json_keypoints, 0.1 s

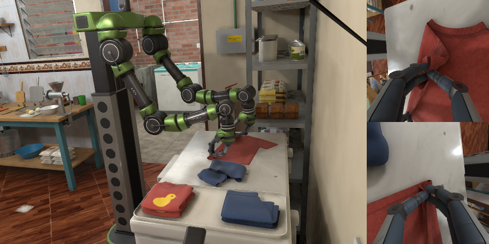R 505 -191 27, -56 7 -83, -79 24 56, 0, tips 0 -7 145, 12 4 147, -12 3 147. L 577 29 44, -55 7 -83, 84 3 -55, 0, tips 0 6 144, 12 -7 146, -12 -7 146. Base. Camera 808 -1410 598, -32 90 -30, 95 31 -9
{"right": {"points": [571.7, -199.8, 126.6, 512.7, -193.4, 21.8, 496.8, -188.5, 33.0], "thumb": [0.0, -6.9, 144.5], "index": [11.5, 4.0, 147.0], "middle": [-11.5, 3.1, 146.9]}, "left": {"points": [642.6, 20.7, 144.0, 585.1, 29.7, 38.6, 568.4, 29.1, 49.5], "thumb": [0.0, 6.0, 144.2], "index": [11.5, -6.5, 145.8], "middle": [-11.5, -6.7, 145.6]}, "base": [0.0, 0.0, 0.000]}

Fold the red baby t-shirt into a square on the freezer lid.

{"right": {"points": [571.5, -200.0, 126.4, 512.3, -193.6, 21.7, 496.5, -188.7, 32.9], "thumb": [0.0, 15.1, 131.5], "index": [11.5, -15.0, 136.0], "middle": [-11.5, -14.9, 135.9]}, "left": {"points": [642.1, 20.4, 144.5, 584.5, 29.4, 39.1, 567.4, 28.9, 50.4], "thumb": [0.0, -15.0, 131.2], "index": [11.5, 10.5, 136.8], "middle": [-11.5, 8.3, 137.6]}, "base": [-0.2, 0.1, 0.000]}
